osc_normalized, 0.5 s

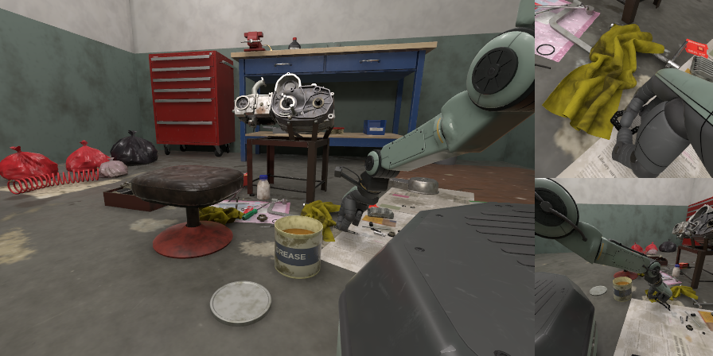R 590 254 36, -17 30 -94, 99 0 -17, 0, tips 22 45 128, 26 65 130, 8 54 76, -13 52 68. Camera -202 313 380, 95 21 -22, 22 -98 0

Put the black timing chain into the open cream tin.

[0.044, -0.075, 0.271, 0.391, 0.255, 0.002, 0.99, 0.000, 0.000, 0.000, 0.000, 0.000, 0.000, 0.000, 0.000, 0.000, 0.000, 0.000, 0.000]
